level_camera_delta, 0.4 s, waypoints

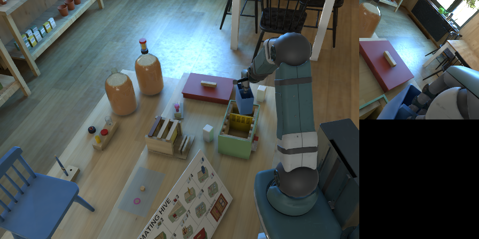R 212 981 1055, -3 100 2, -2 -2 100, 1, tips 15 38 124, 22 53 125, 3 55 125. Base. Camera 2065, -6 74 67, 100 8 0

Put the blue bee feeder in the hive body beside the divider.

R499500500500500500499t502519492i498487494m501494497 B462497580
